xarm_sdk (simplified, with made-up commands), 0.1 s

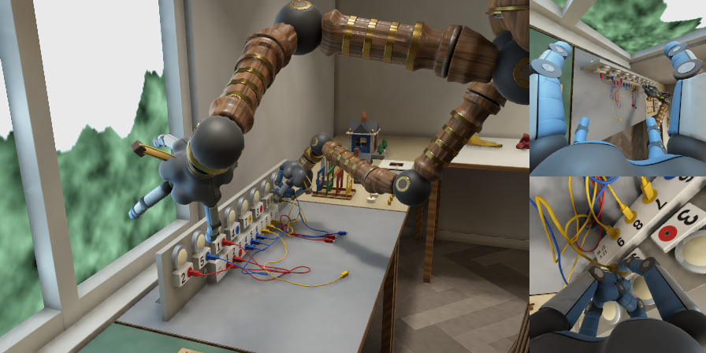R 833 -403 119, 61 -1 -79, 79 -1 61, 0, tips 0 19 151, 14 -1 177, 0 -24 110, -13 0 176. L 705 455 438, 61 -61 -51, 56 -13 82, 195, tips 0 110 179, 110 0 179, 0 -110 179, -110 0 179. Base. Camera 186 1275 747, 37 -88 -29, -93 -38 -3
right.set_servo_cartesian([833.2, -402.9, 119.1, 142.4, 0.1, 89.2])
right.set_gripper_position(0)
right.move_thumb(0.0, 18.5, 150.5)
right.move_index(14.3, -0.9, 177.2)
right.move_middle(0.0, -24.1, 109.7)
right.move_ring(-12.5, 0.5, 176.3)
left.set_servo_cartesian([704.5, 454.7, 438.4, 121.9, 15.3, 54.2])
left.set_gripper_position(850)
left.move_thumb(0.0, 109.7, 178.8)
left.move_index(109.8, 0.0, 178.8)
left.move_middle(0.0, -109.8, 178.8)
left.move_ring(-109.8, 0.0, 178.8)
base.move(0.0, 0.0, 0.0)

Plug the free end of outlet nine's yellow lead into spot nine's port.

right.set_servo_cartesian([840.9, -402.8, 119.4, 142.2, 0.1, 89.1])
right.move_thumb(0.0, 22.5, 146.6)
right.move_index(-3.7, -0.4, 166.2)
right.move_middle(0.0, -26.2, 113.7)
right.move_ring(4.1, -0.2, 166.1)
left.set_servo_cartesian([703.9, 454.5, 439.0, 121.9, 15.3, 54.2])
base.move(-0.1, 0.0, 0.0)
